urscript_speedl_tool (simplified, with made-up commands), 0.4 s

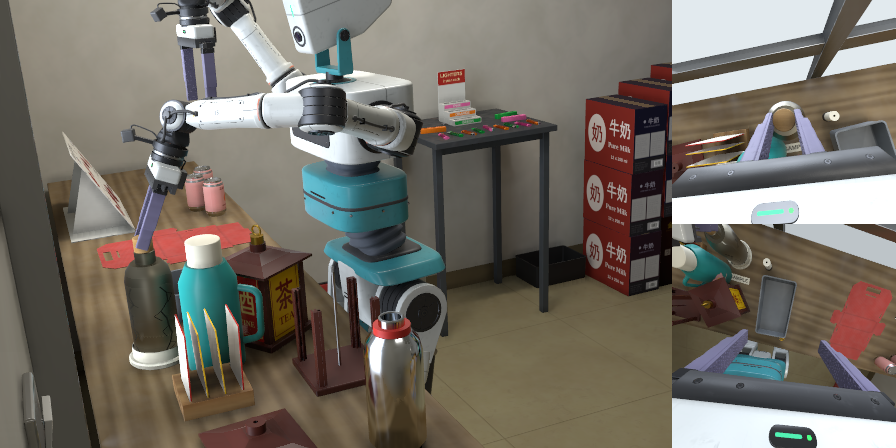R -332 304 1944, -2 100 -2, -46 1 89, 128. L -426 524 1601, -39 91 -13, -31 0 95, 37. Base. Camera 783, -2 31 95, 100 7 0

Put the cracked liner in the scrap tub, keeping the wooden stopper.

right: speedl(in_tool([0.107, -0.025, 0.095, 0.27, 0.48, -0.27]), a=5)
right: rq_move(0)
left: speedl(in_tool([0.000, 0.000, 0.000, 0.00, 0.00, 0.00]), a=5)
left: rq_move(255)
set_base([0.000, 0.000, 0.000])
